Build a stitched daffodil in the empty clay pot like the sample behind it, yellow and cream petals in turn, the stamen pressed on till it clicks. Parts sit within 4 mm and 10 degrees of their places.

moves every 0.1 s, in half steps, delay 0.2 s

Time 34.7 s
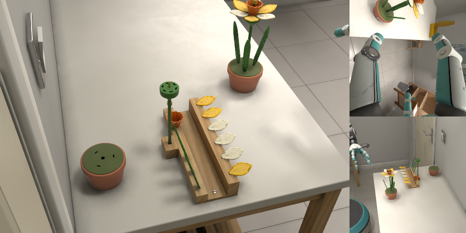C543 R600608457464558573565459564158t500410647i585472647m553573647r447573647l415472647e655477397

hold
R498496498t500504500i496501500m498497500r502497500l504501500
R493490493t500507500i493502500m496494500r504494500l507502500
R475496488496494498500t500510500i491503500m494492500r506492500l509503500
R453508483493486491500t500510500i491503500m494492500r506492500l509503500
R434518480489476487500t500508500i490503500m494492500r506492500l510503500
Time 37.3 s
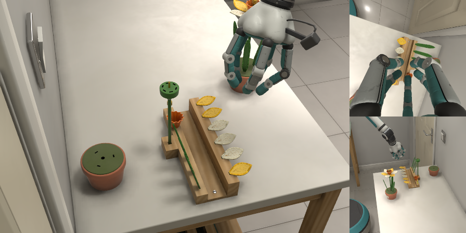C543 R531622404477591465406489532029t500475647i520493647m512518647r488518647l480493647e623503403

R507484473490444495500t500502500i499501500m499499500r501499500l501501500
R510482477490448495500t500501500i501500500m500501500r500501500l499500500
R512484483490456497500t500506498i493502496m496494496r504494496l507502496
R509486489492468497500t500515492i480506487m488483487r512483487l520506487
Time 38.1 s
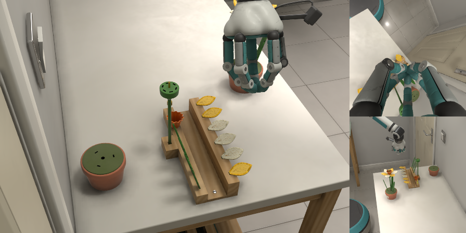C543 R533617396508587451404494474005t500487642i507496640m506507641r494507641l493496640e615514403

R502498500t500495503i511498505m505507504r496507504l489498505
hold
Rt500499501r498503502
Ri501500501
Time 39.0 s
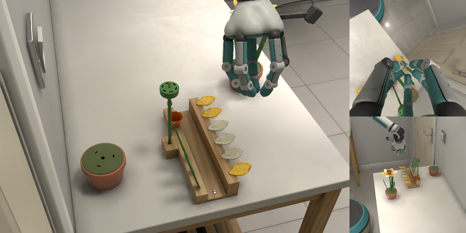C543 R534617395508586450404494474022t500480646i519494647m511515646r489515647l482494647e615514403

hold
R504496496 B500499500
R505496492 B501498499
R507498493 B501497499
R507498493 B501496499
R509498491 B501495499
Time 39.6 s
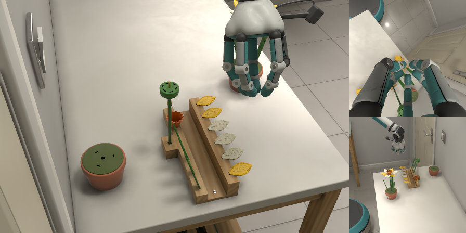C543 R534617395508586450404494474022t500480646i519494647m511515646r489515647l482494647e615513404

R509498489 B501495498
R509498487500498500500 B501495498
R511498485 B501494498
R512498483 B502493498
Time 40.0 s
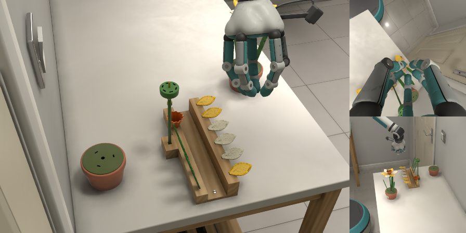C543 R534617395508586450404494474022t500480646i519494647m511515646r489515647l482494647e614511405

R512498483 B502493498
R512498483 B502492498
R514498479500498500500 B502491497
R516498479 B502491497
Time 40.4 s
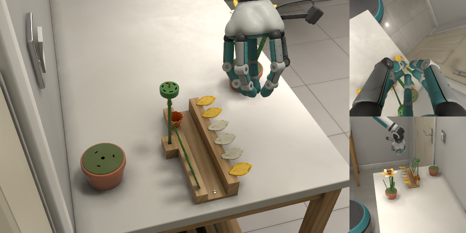C543 R534617395508586450404494474022t500480646i519494647m511515646r489515647l482494647e613509406

R514496477 B502491497
R516496475500498500500 B503490497
R517498473 B503489496
R517498473 B503488496
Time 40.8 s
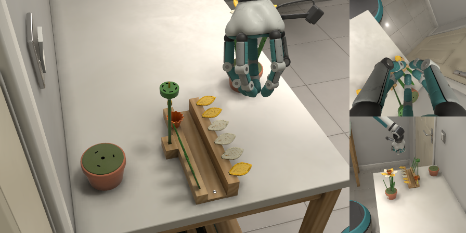C543 R534616395508586450404494474022t500480646i519494647m511515646r489515647l482494647e612506408

R517498473500498500500 B503488496
R519498474 B503488496
R519498470 B503487496
R519496468500498500500 B503487496
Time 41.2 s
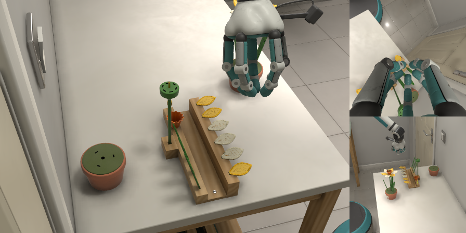C543 R534617395508586450404494474022t500480646i519494647m511515646r489515647l482494647e611504409

R521498468 B503486496
R521498468500498500500 B503486496
R521498468 B503486496
R521498468500498500500 B504485495
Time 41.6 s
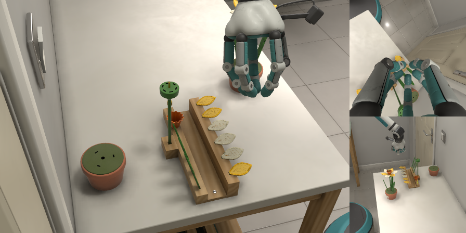C543 R534616395508587451404494474022t500480646i519494647m511515646r489515647l482494647e609500413

R521498466 B504485495
R522498464500498500500 B504485495
R524498464 B503484495
R524496464500498502500 B504484495
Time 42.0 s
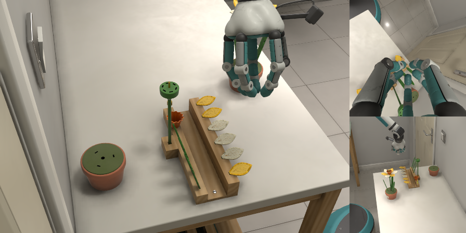C543 R534617395508587451404494474022t500480646i519494647m511515646r489515647l482494647e607497415

R524498464498496500500 B504484495
R522498462 B504484495
R524500462500498500500 B504483495
R526498464 B504483494
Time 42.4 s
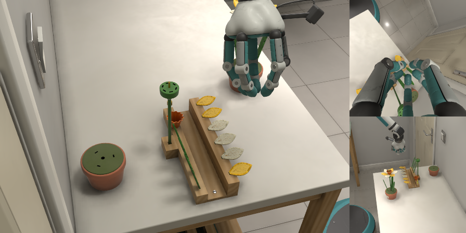C543 R534616395508586450404494474022t500480646i519494647m511515646r489515647l482494647e605495418

R524498462500498500500 B504483494
R524498462 B504483495
R524498462500496500500 B504483495
R524498462 B504483495
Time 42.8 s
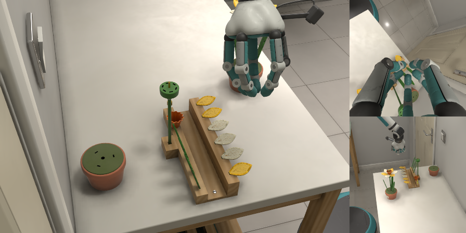C543 R534617395508587451404494474022t500480646i519494647m511515646r489515647l482494647e603492422

R524498462 B504483495
R524498462498498500500 B504483495
R524498462 B504484494
R524498462500498500500 B504484494
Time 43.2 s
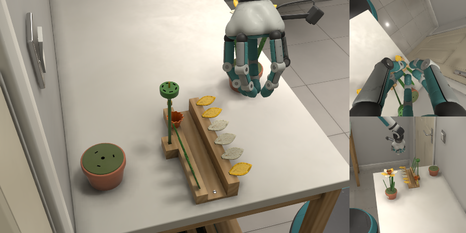C543 R534617395508586450404494474022t500480646i519494647m511515646r489515647l482494647e600490426

R524498462 B504483495
R524498464500498500500 B504483495
R523498466500496500500 B504484495
R523498466 B504484495
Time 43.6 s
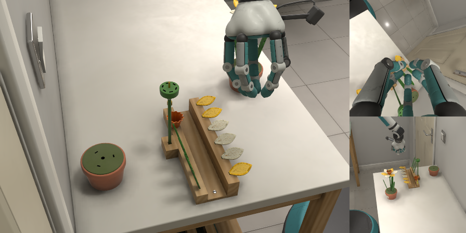C543 R534617395508587451404494474022t500480646i519494647m511515646r489515647l482494647e599488430

R522498464 B504484495
R522498464498498500500 B503484495
R521498466 B503485495
R521498468500498500500 B504485495
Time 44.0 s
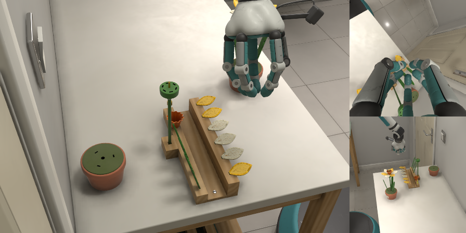C543 R534617395508586450404494474022t500480646i519494647m511515646r489515647l482494647e597487433

R521498468500498500500 B504485495
R519498468 B503486496
R519498472500498500500 B503486496
R521498472 B503486496
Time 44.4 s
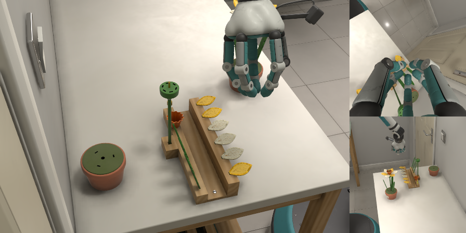C543 R534617395508586450404494474022t500480646i519494647m511515646r489515647l482494647e595486436

R519498472500498500500 B503487496
R519498472 B503488496
R517498473 B503488496
R516498475498498500500 B503488496
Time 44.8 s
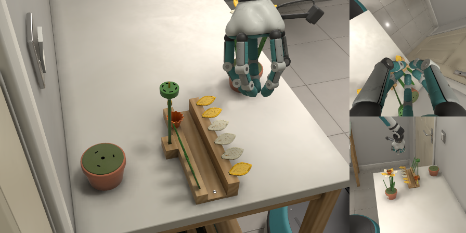C543 R534617395508587451404494474022t500480646i519494647m511515646r489515647l482494647e594485439

R516498477 B503489496
R516498477500498500500 B503489497
R516498479 B503490497
R514498481 B502491497
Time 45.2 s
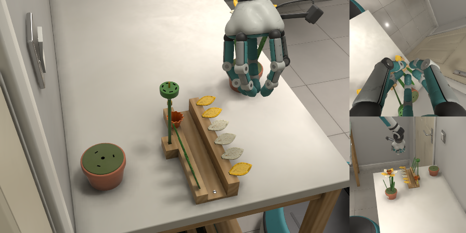C543 R534616395508586450404494474022t500480646i519494647m511515646r489515647l482494647e592484442

R512498481 B502491497
R512498483500498500500 B502491497
R511498485 B502492497
R511498485 B502493498
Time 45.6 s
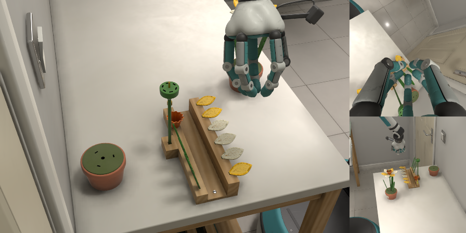C543 R534616395508587451404494474022t500480646i519494647m511515646r489515647l482494647e591484444

R511498487 B502494498
R509498489 B501494498
R507498491 B501495498
R507498493498498502500 B501496499
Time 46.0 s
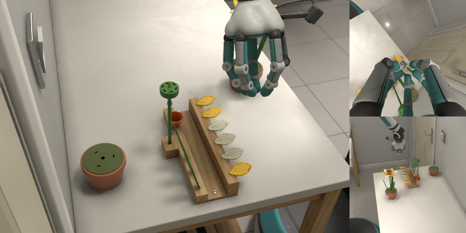C543 R534617395508587451404494474022t500480646i519494647m511515646r489515647l482494647e590483446

R507498495 B501496499
R507498495500500500500 B501496499
R504498496
R502498498 B500499500
